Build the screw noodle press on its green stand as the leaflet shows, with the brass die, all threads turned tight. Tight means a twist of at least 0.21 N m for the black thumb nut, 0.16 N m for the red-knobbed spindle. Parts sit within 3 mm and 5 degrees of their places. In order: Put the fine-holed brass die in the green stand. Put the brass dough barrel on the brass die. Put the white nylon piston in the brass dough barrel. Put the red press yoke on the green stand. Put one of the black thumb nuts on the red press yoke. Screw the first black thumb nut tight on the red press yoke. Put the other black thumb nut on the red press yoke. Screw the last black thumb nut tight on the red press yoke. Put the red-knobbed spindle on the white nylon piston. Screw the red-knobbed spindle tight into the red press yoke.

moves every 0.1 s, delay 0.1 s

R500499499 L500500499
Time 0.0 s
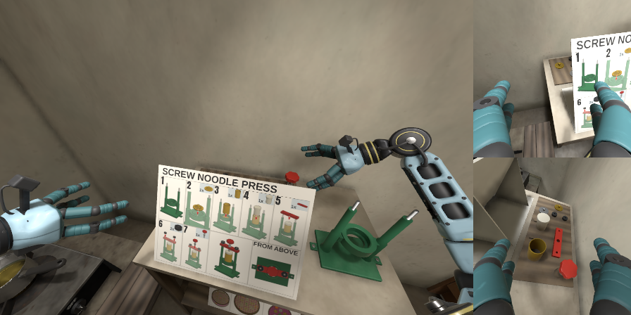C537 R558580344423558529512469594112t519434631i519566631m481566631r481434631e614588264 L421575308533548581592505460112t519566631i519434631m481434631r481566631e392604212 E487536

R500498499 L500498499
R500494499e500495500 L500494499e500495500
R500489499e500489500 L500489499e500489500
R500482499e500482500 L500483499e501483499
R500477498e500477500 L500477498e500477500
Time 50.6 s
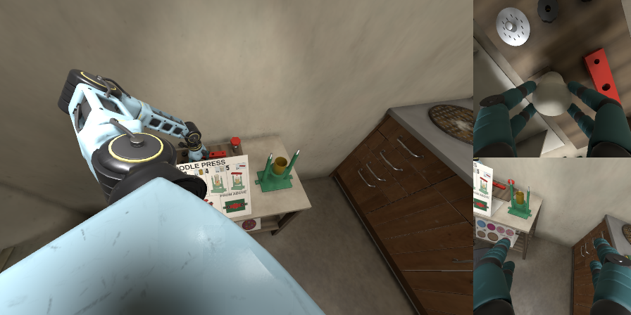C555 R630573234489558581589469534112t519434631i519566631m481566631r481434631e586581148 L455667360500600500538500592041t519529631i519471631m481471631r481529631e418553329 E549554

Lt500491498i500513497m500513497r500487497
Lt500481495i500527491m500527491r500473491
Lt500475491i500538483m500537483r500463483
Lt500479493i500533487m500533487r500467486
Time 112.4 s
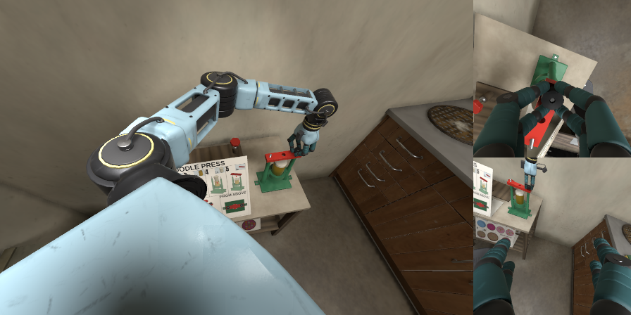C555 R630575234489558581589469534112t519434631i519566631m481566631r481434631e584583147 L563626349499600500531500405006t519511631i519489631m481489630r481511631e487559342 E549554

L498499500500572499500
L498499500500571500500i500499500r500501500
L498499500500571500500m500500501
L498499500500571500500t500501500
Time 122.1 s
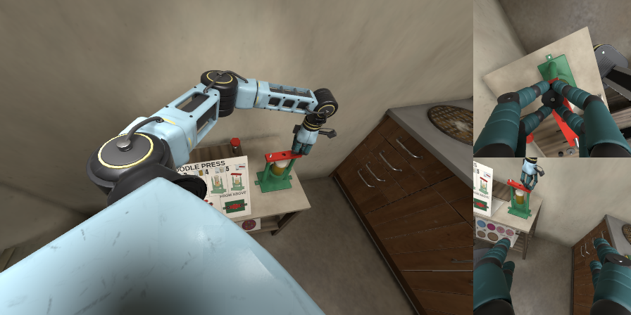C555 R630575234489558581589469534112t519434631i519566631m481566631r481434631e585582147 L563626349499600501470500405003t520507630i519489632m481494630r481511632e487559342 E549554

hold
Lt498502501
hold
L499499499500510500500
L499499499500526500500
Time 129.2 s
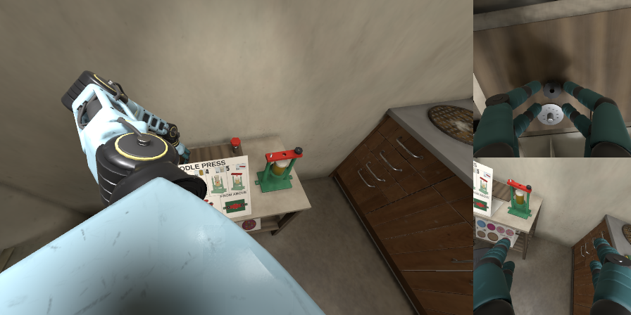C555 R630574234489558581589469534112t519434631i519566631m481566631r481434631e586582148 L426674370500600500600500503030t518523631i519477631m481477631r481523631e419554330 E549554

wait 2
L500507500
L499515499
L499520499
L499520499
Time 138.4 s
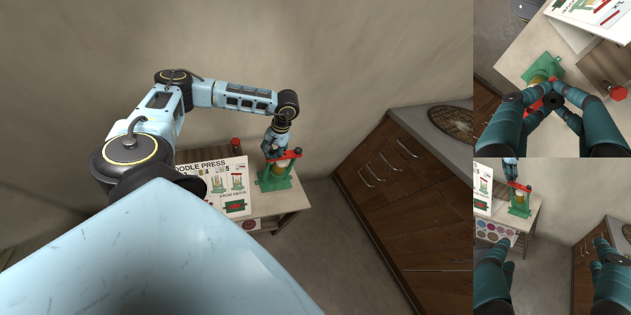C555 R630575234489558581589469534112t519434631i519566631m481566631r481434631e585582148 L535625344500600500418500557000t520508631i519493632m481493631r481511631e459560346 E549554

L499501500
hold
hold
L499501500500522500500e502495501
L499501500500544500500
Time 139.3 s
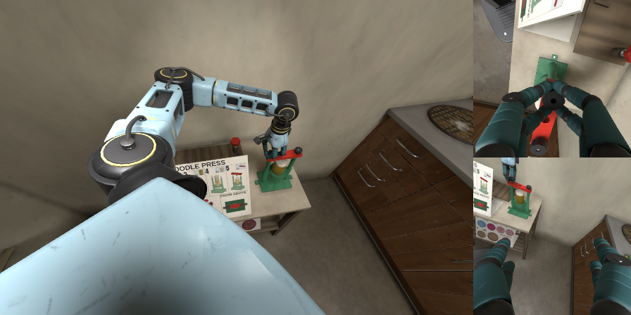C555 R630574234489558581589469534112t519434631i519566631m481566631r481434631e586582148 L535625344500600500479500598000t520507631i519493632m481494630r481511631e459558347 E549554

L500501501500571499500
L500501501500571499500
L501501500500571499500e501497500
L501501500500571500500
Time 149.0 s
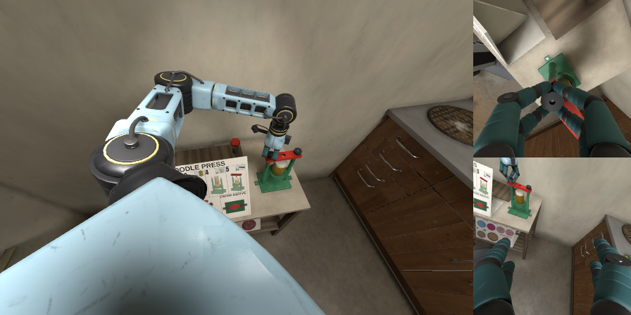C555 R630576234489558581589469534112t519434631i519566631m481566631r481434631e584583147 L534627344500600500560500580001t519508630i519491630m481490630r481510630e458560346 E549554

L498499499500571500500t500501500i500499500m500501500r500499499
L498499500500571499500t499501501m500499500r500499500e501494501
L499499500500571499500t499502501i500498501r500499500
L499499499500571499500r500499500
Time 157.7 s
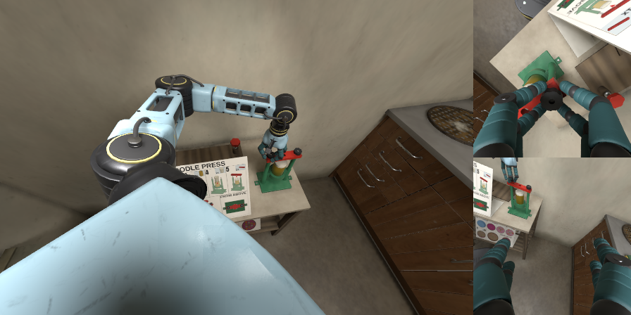C555 R630576234489558581589469534112t519434631i519566631m481566631r481434631e585583148 L534627344500600500413500549015t519516631i519485632m481485631r481515631e458563346 E549554

L499500499500505500500t500493497i500513495m500512495r500487495
L498500499500523500500t500489495i500519491m500518492r500482492e501496501
L498500499500545500500r500483493
L498499500500561500500i500514494r500486494
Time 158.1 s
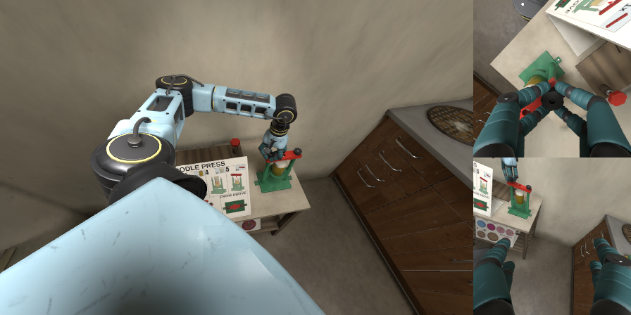C555 R630576234489558581589470534112t519434631i519566631m481566631r481434631e584583147 L534627344500600500420500560001t519509629i519492629m481492629r481509629e458562346 E549554

L498499500500568500500t499496499i500511495m500511495r500488495
L498499500500570500500t499497499i500509496m500509496r500490496
L498499500500571500500t499498500i500507497m500507497r500492497
L498499500500571500500t500499500i500506498m500506498r500493498
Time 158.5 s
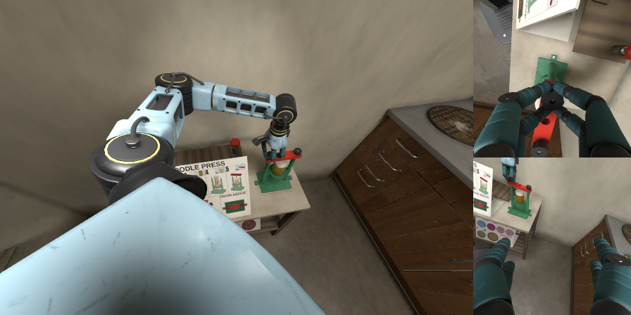C555 R630576234489558581589469534112t519434631i519566631m481566631r481434631e584583148 L534627344500600500483500598000t519509629i519492630m481492629r481509630e458561346 E549554

L498499500500571500500t500499500i500505498m500504498r500495498e501495501
L498499500500571500500t499500500i500503498m500503499r500496498
L498499500500571500500t499501500i500502499m500501499r500498499
L498499500500571500500t499502501i500501500m500501500r500499500
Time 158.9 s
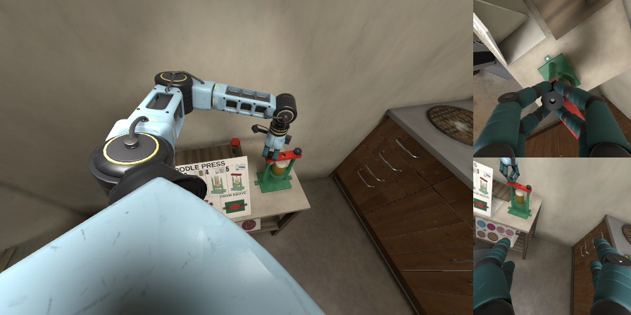C555 R630576234489558581589469534112t519434631i519566631m481566631r481434631e585583148 L534627344500600500559500581002t519509629i519491630m481492630r481510630e458560346 E549554

L498499500500571499500m500501500
L498499500500571499500r500497499
L499500500500571500500r500498499
L499500500500571500500i500500499m500499500e503495501
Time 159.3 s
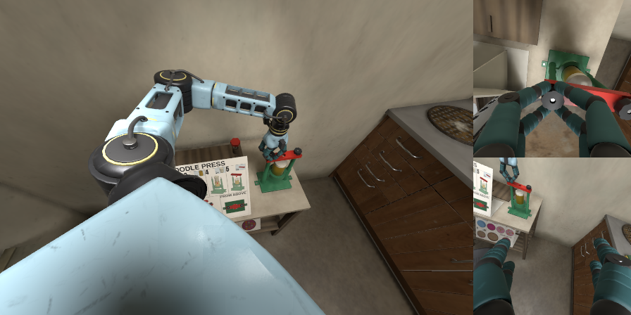C555 R630576234489558581589469534112t519434631i519566631m481566631r481434631e585583148 L534627344500600500599500514004t519511630i519491630m481491630r481510631e458560346 E549554

L499499500500571500500r500499500
L499499499500571500500i500499500
L498499499500571500500t500501500m500499500r500501500
L498499499500571500500r500500499
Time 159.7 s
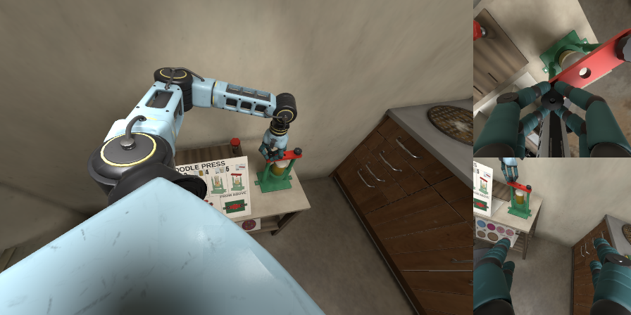C555 R630576234489558581589469534112t519434631i519566631m481566631r481434631e585583148 L534627344500600500579500438005t519511630i519490630m481491630r481510631e459558346 E549554

L498499499500571500500
L498499499500571500500i500502500m500501500r500498500
L498499499500571500500t499499500i500504499m500503499r500496499
L498499499500571500500t499498500i500506498m500504499r500494499e502497500
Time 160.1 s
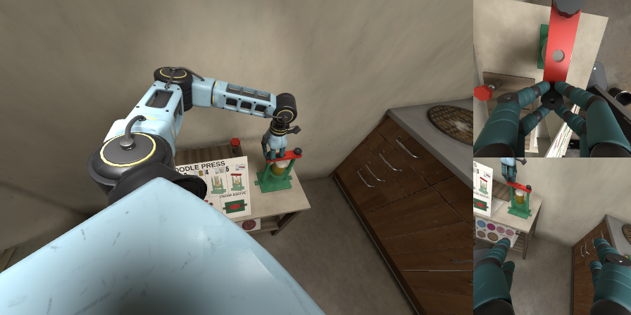C555 R630576234489558581589469534112t519434631i519566631m481566631r481434631e584583147 L534627344500600500510500401005t519511630i519489631m481491630r481510630e458558346 E549554

L498499499500571500500i500505498r500496499
L498499500500571500500t500499500i500503499m500502499r500497499
L498500500500571500500i500502499m500501499r500499499
L499499500500571500500t500501500i500501499r500500499
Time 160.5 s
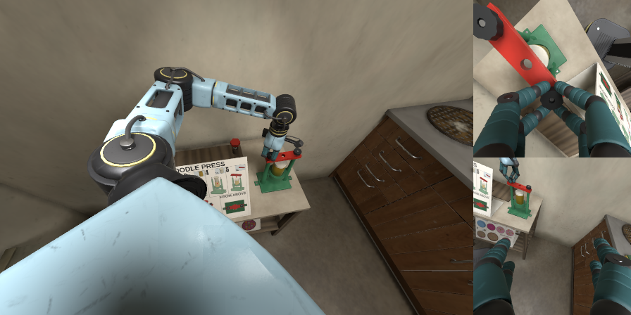C555 R630577234489558581589469534112t519434631i519566631m481566631r481434631e584583147 L534628344500600500436500423005t519510630i519489631m481490630r481509631e458558346 E549554

L499499500500567500500m500500499
L499499500500549500500m500499500
Li500501500r500500501
L498499499500511500500i500502499m500501500r500499500
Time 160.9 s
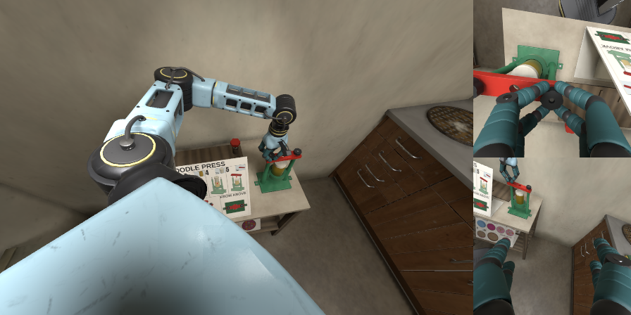C555 R630577234489558581589469534112t519434631i519566631m481566631r481434631e584583147 L534628344500600500402500481006t519511630i519489631m481490630r481510630e459558346 E549554

Lt500499500i500503499m500502500r500498500
Lr500498499
Lt499500500r500499499
Lt499501500i500501499m500500499r500500499
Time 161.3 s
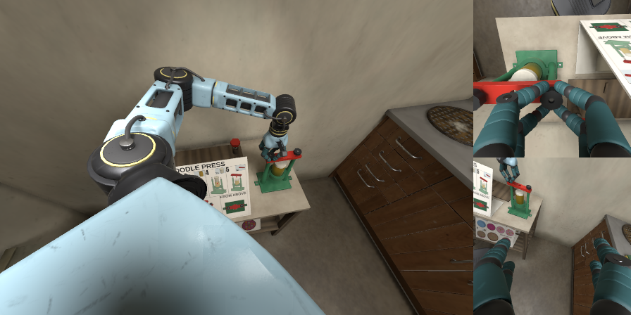C555 R630577234489558581589469534112t519434631i519566631m481566631r481434631e584583147 L534628344500600500401500486005t519510630i519489631m481490631r481510630e459558346 E549554

Lt499506500i500496500m500495500r500506500
Lt500511501i500490501m500489501r500511501
Lt500511501i500489501m500488501r500512501
Li500490501m500489501
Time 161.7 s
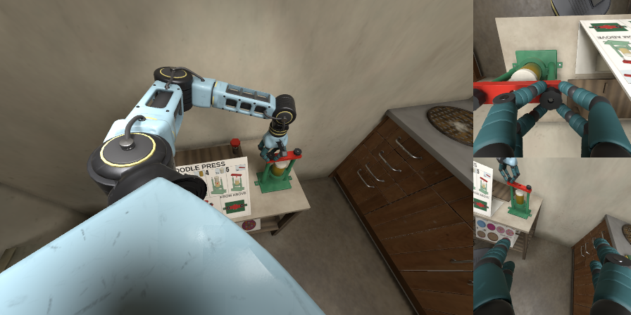C555 R630576234489558581589469534112t519434631i519566631m481566631r481434631e584583148 L534628344500600500401500486022t519520631i519481631m481482631r481518631e459558346 E549554

Li500495500m500494500r500505500
L500500500m500498500
hold
hold
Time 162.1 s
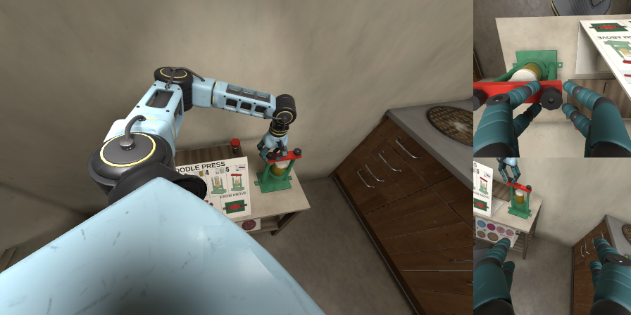C555 R630577234489558581589469534112t519434631i519566631m481566631r481434631e584583148 L534628344500600500401500486030t519523631i519476631m481476631r481523631e459558346 E549554

Li500501500
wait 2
L499499500500477500500e502497501
L499499500500455500500
L499499499500437500500
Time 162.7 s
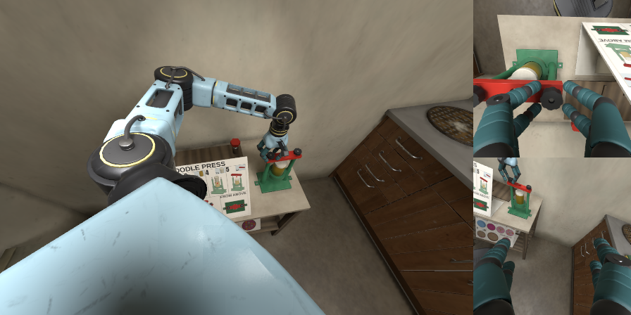C555 R630576234489558581589469534112t519434631i519566631m481566631r481434631e585583148 L534627344500600500406500467029t519523631i519477631m481476631r481523631e459557347 E549554

L499499499500431500500
L498500499500429500500
L498500500500429500500
L498500500500429500500
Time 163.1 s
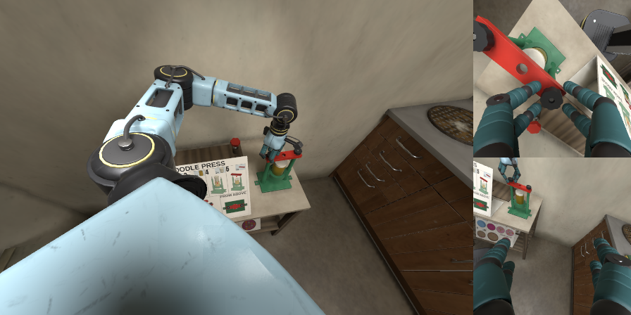C555 R630576234489558581589469534112t519434631i519566631m481566631r481434631e585583148 L534627344499600500457500410029t519523631i519477631m481476631r481523631e459558347 E549554

L499500500500429500500e500500500
L499500500500428500500
L499499500500428500500
L499499499501428500500
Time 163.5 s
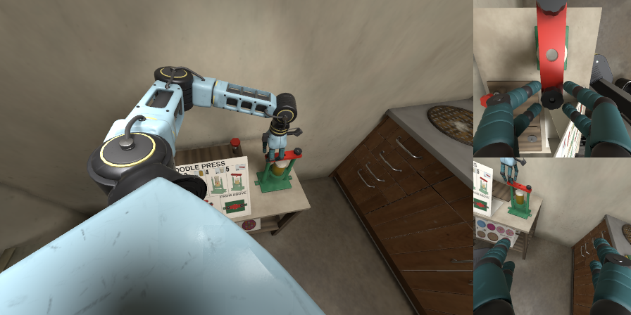C555 R630576234489558581589469534112t519434631i519566631m481566631r481434631e585583148 L534627344500600499535500406029t519523631i519477631m481476631r481523631e459558346 E549554

L498499499501429500500
L499500499501429500500
L499500500500429499500
L499500500500428499500e500500500
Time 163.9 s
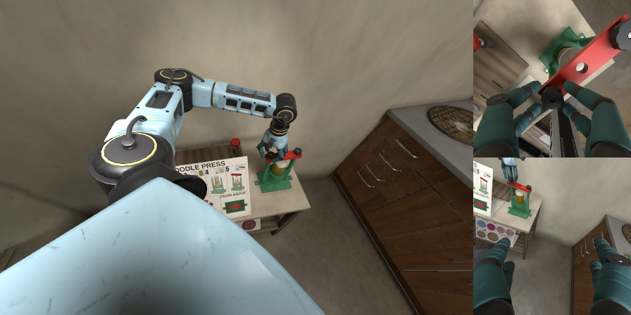C555 R630576234489558581589469534112t519434631i519566631m481566631r481434631e585583148 L534627344500600500592500461029t519523631i519477631m481476631r481523631e459559346 E549554

L499499500500428500500
L499500499500429500500
L499500499500429500500
L499500499500429500500
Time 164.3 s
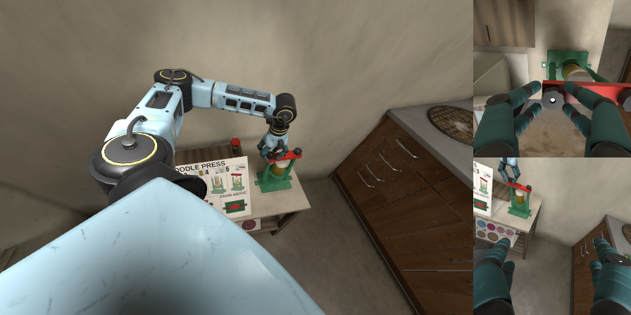C555 R630576234489558581589469534112t519434631i519566631m481566631r481434631e585583148 L534627344500600500592500539029t519523631i519477631m481476631r481523631e458560346 E549554

L498499500500428500500
L498499500500428500500
L499499500500428500500
L499500499500429500500e502501500
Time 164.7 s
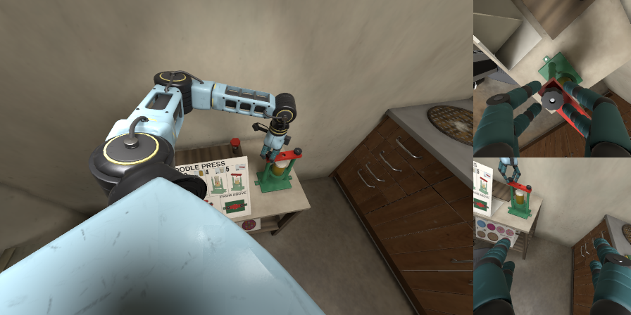C555 R630576234489558581589469534112t519434631i519566631m481566631r481434631e585583148 L534627344500600500534500594029t519523631i519477631m481476631r481523631e458561346 E549554

L499500499500429500500
L499500500500429500500
L499500500500428500500
L499499500500428500500
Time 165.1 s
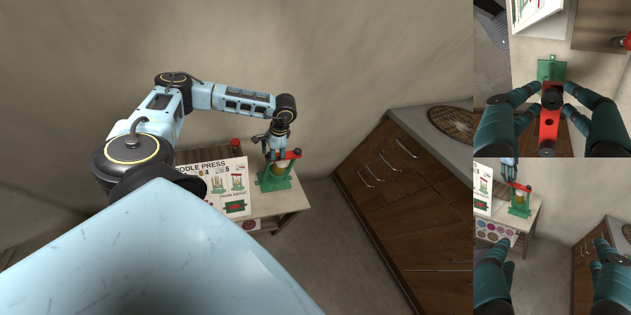C555 R630576234489558581589469534112t519434631i519566631m481566631r481434631e585583148 L534627344500600500456500590029t519523631i519477631m481476631r481523631e458562346 E549554

L499500500500432500500
L499500499500451500500
hold
hold
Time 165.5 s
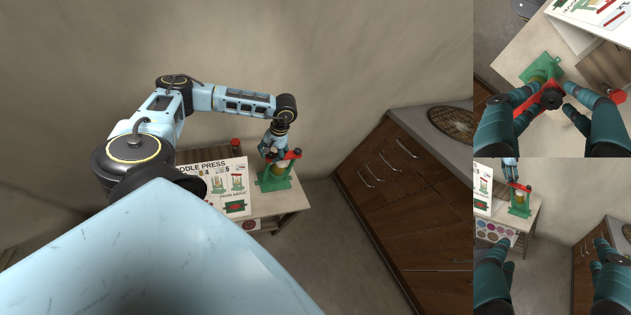C555 R630576234489558581589469534112t519434631i519566631m481566631r481434631e585583148 L534627344499600500412499548029t519523631i519477631m481476631r481523631e458563346 E549554

L499499500500497499500
hold
hold
hold
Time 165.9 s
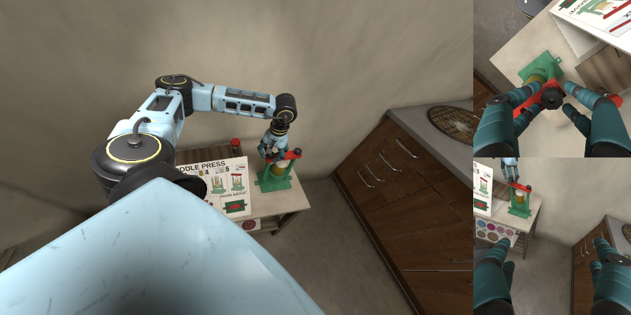C555 R630576234489558581589469534112t519434631i519566631m481566631r481434631e585583148 L534627344500600500411500546029t519523631i519477631m481476631r481523631e458563346 E549554

L498500499500501500500t500489500i500506500m500512500r500489500
hold
L498500499500502500500t500494500i500506500m500506500r500495500
Lt500497500i500506500m500504500r500496500
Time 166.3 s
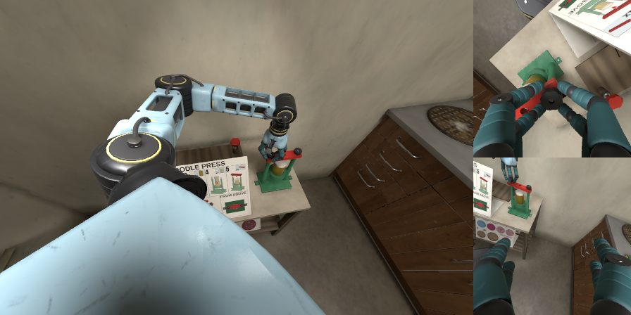C555 R630576234489558581589469534112t519434631i519566631m481566631r481434631e585583148 L534627344500600500412500547015t519513631i519483631m481486632r481515631e458563346 E549554

L499499500500502500500t500498499i500502499m500503499r500499499
L499499500500505500500t500495498i500506498m500508497r500493498e502496501
L499499500500524500500t500499500i500503500m500502500r500498500
L499500499500545500500i500501500m500502499
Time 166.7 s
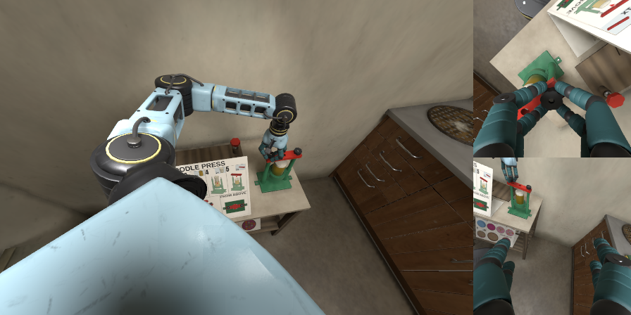C555 R630576234489558581589469534112t519434631i519566631m481566631r481434631e585583148 L534627344500600500416500554007t519510630i519487631m481488631r481512631e458562346 E549554

L499499499500561500500t500497499i500505498m500506498r500495498
L498500499500568500500t500495498i500508497m500509497r500492497
L498500499500570500500t500497499i500506498m500506498r500494498
L498499499500571500500t500499499i500502499m500503498r500497499
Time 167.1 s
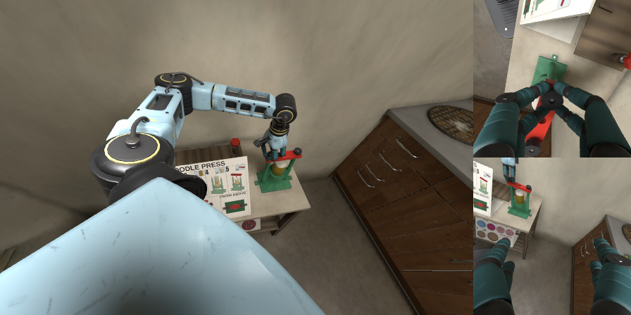C555 R630576234489558581589470534112t519434631i519566631m481566631r481434631e584583147 L534627344500600500472500596003t519509630i519490630m481491630r481510630e458561346 E549554

L498499499500571500500t499500500i500501500m500501499r500499500
L498499500500571500500i500500501m500501500e502495501
L498499500500571500500t499500500m500501500r500499500
L498499500500571500500m500501500
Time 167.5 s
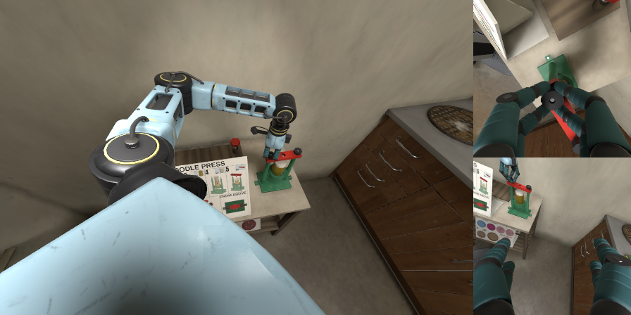C555 R630576234489558581589469534112t519434631i519566631m481566631r481434631e584583147 L534627344500600500549500587005t519510630i519489631m481490631r481511630e458560346 E549554

L498499499500572500500i500499500r500501500
L498499500500572499500t500501500m500499500
L498499500500572499500
L499499500500571499500i500499500
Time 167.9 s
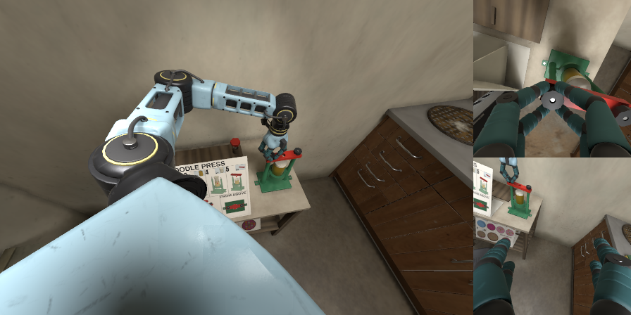C555 R630576234489558581589469534112t519434631i519566631m481566631r481434631e585583147 L534627344500600499597500524007t519511631i519489631m481490631r481512631e458560346 E549554

L499499500500571500500t500499500i500501500m500501500r500498500e502495501
L499499499500571500500t500497500i500503499m500503499r500496499
L499499499500571500500t500497499m500504498
L499500499500571499500i500502499m500503499
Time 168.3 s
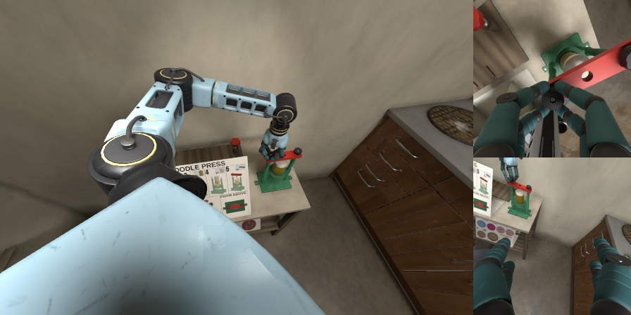C555 R630576234489558581589469534112t519434631i519566631m481566631r481434631e585583147 L534627344500600500585500447005t519510631i519489631m481490630r481511631e459559346 E549554

L499499499500571499500t499499499m500501499r500498499
L498499499500571499500t499500500i500501500m500501500r500499500
L498499499500572500500t499501500i500500499m500501500
L498499499500572500500i500499500m500501500r500501500e502495501
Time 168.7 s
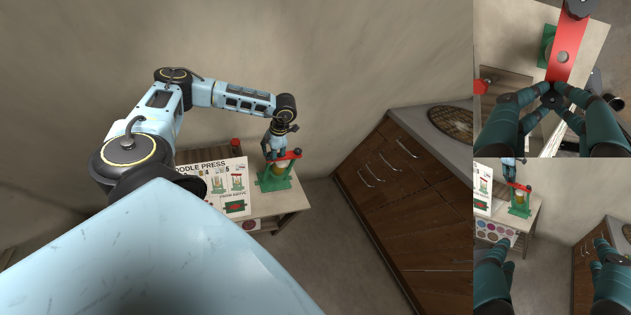C555 R630576234489558581589469534112t519434631i519566631m481566631r481434631e585583147 L534627344500600500521500402006t519511630i519489631m481490631r481511631e458558346 E549554

L498499499500572500500m500500499
L498499499500571500500
L498499499500571500500t500499500i500502499m500502499r500498499
L498499500500571500500t500498500i500505499m500505499r500496499
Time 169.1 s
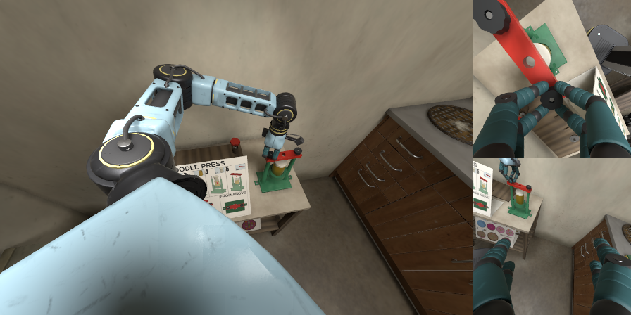C555 R630575234489558581589470534112t519434631i519566631m481566631r481434631e585583147 L534626344500600500444500417007t519510630i519488631m481488630r481511630e459557346 E549554

L499499500500571500500t500497499i500506498m500507498r500494498
L499499500500568500500m500506498r500496498
L499499499500549500500t499499500i500504499m500504499r500498500
Lt499500500i500502499m500502499r500499500
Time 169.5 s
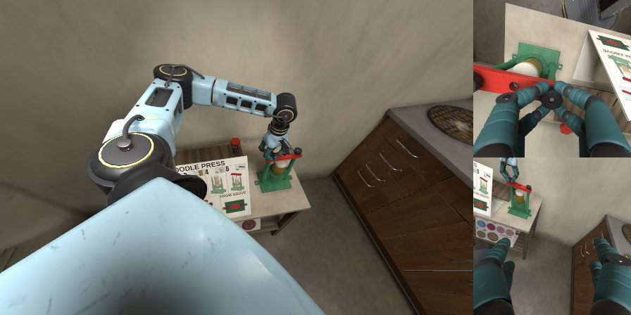C555 R630575234489558581589469534112t519434631i519566631m481566631r481434631e585583147 L534626344500600500403500477005t519510630i519489630m481490631r481510630e459557346 E549554

L498499499500511500500i500501499m500501499r500501500
Lt500501500i500501500m500501500
Li500501500m500501500r500501500
Li500501500m500501500
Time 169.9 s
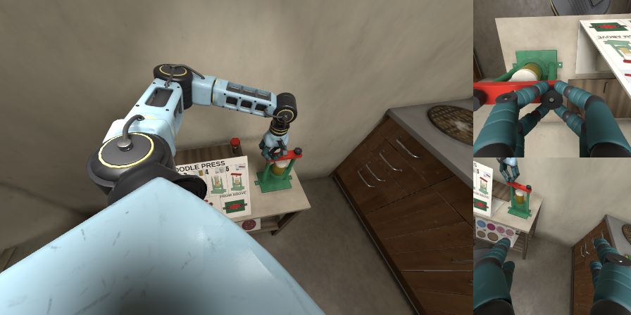C555 R630575234489558581589469534112t519434631i519566631m481566631r481434631e585583147 L534626344500600500401500487007t519511630i519488631m481489631r481511630e459557346 E549554

Li500500499
Lt499502501i500499500m500499500r500502501
Lt499506501i500495500m500495500r500506501
Lt500510501i500491501m500490500r500510501
Lt500510500i500491500m500489500r500511500
Li500493500m500490500
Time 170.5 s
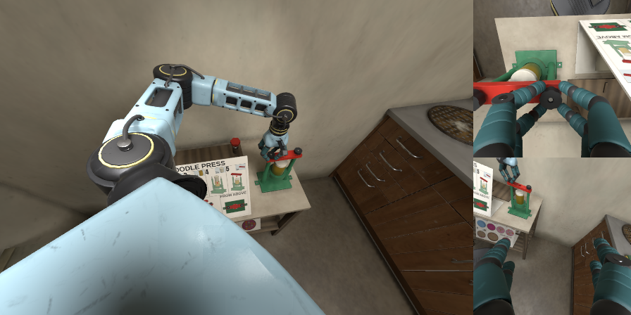C555 R630575234489558581589469534112t519434631i519566631m481566631r481434631e585583148 L534626344500600500401500487023t519520631i519481631m481481631r481519631e459557347 E549554

Lm500495500r500504500
Lm500499500
hold
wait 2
L499500500500477500500
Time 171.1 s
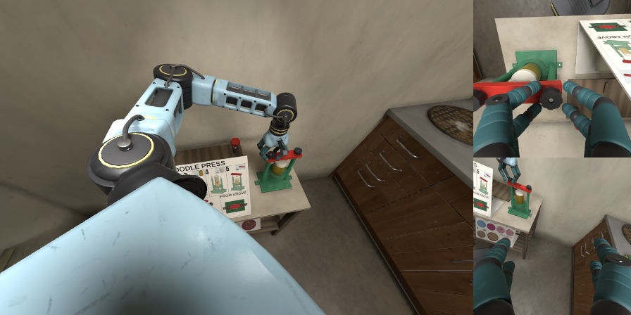C555 R630575234489558581589469534112t519434631i519566631m481566631r481434631e585583148 L534626344500600500401500487030t519523631i519477631m481477631r481523631e459557347 E549554

L499500500500454500500e501499500
L499500500500437500500
L499499500500431500500
L499499500500429499500
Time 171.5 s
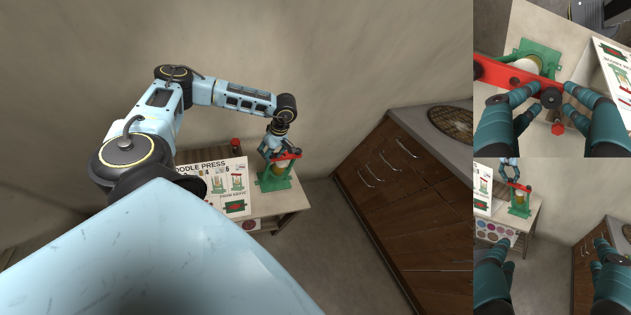C555 R630576234489558581589469534112t519434631i519566631m481566631r481434631e585583148 L534627344499600500424499434030t519523631i519477631m481477631r481523631e459557347 E549554

L499499499500428499500
L499500499500428500500
L499500499500429500500e501500500
L499500500500429500500
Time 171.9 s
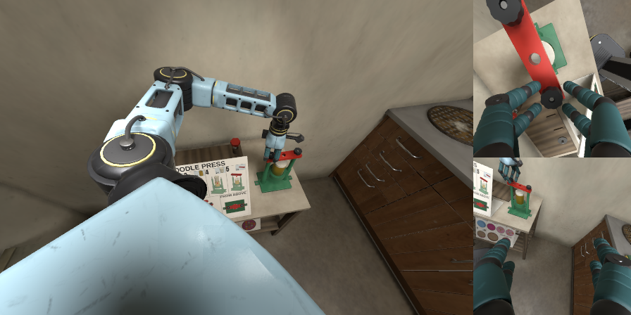C555 R630576234489558581589469534112t519434631i519566631m481566631r481434631e585583148 L534627344500600499496499400030t519523631i519477631m481477631r481523631e459558346 E549554

L499499500500429500500
L498499500500428500500
L498499500500428500500
L498500499500428500500
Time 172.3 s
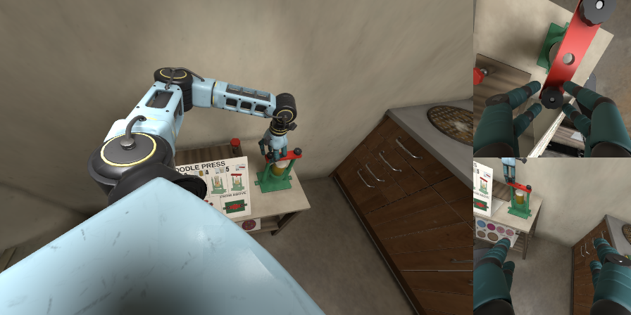C555 R630576234489558581589469534112t519434631i519566631m481566631r481434631e585583148 L534627344500600499569499428030t519523631i519477631m481477631r481523631e458559346 E549554

L499500499500428500500
L499500499501428500500e502501500
L499500500500429500500
L499500500500429500500
